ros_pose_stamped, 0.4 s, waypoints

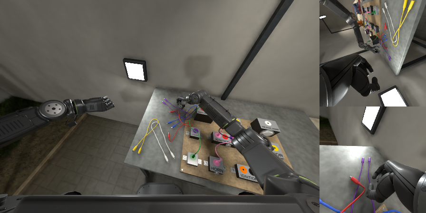R 615 -133 42, -8 21 -97, 94 34 0, 7, tips 15 25 91, 15 54 92, 5 37 62, -9 34 55, -18 33 50. L 491 260 220, 86 -13 -50, 15 99 0, 7, tips 14 -26 91, 15 -53 92, 5 -37 62, -8 -34 56, -18 -33 50. Base. Head 0 50. Camera 131 1 622, 64 0 -77, 0 -100 0
right_pose: {position: {x: 0.6154, y: -0.1332, z: 0.0423}, orientation: {x: -0.572, y: -0.812, z: -0.065, w: 0.095}}
right_gripper: {position: 0.0073}
right_thumb: {thumb_x: 0.0147, thumb_y: 0.0251, thumb_z: 0.0905}
right_index: {index_x: 0.0147, index_y: 0.0536, index_z: 0.0916}
right_middle: {middle_x: 0.0055, middle_y: 0.0365, middle_z: 0.0624}
right_ring: {ring_x: -0.0086, ring_y: 0.0337, ring_z: 0.0555}
right_little: {little_x: -0.0181, little_y: 0.0326, little_z: 0.0499}
left_pose: {position: {x: 0.4913, y: 0.2598, z: 0.2202}, orientation: {x: 0.065, y: 0.863, z: -0.036, w: 0.500}}
left_gripper: {position: 0.0068}
left_thumb: {thumb_x: 0.0142, thumb_y: -0.0256, thumb_z: 0.0908}
left_index: {index_x: 0.0148, index_y: -0.0534, index_z: 0.0917}
left_middle: {middle_x: 0.0054, middle_y: -0.0365, middle_z: 0.0624}
left_ring: {ring_x: -0.0082, ring_y: -0.0338, ring_z: 0.0557}
left_little: {little_x: -0.0181, little_y: -0.0329, little_z: 0.0504}
base: {forward: 0.0000, left: 0.0000, turn_left: 0.000}
head: {pan: 0.001, tilt: 0.873}

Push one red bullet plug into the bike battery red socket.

right_pose: {position: {x: 0.6150, y: -0.1242, z: 0.0188}, orientation: {x: -0.593, y: -0.794, z: -0.082, w: 0.110}}
right_thumb: {thumb_x: 0.0148, thumb_y: 0.0248, thumb_z: 0.0907}
right_index: {index_x: 0.0143, index_y: 0.0541, index_z: 0.0915}
right_middle: {middle_x: 0.0054, middle_y: 0.0368, middle_z: 0.0627}
right_ring: {ring_x: -0.0086, ring_y: 0.0333, ring_z: 0.0553}
right_little: {little_x: -0.0177, little_y: 0.0326, little_z: 0.0493}
left_pose: {position: {x: 0.4912, y: 0.2598, z: 0.2203}, orientation: {x: 0.066, y: 0.863, z: -0.036, w: 0.500}}
left_gripper: {position: 0.0073}
left_thumb: {thumb_x: 0.0142, thumb_y: -0.0251, thumb_z: 0.0907}
left_index: {index_x: 0.0143, index_y: -0.0536, index_z: 0.0921}
left_middle: {middle_x: 0.0054, middle_y: -0.0365, middle_z: 0.0625}
left_ring: {ring_x: -0.0082, ring_y: -0.0338, ring_z: 0.0558}
left_little: {little_x: -0.0179, little_y: -0.0329, little_z: 0.0505}
head: {pan: -0.002, tilt: 0.874}
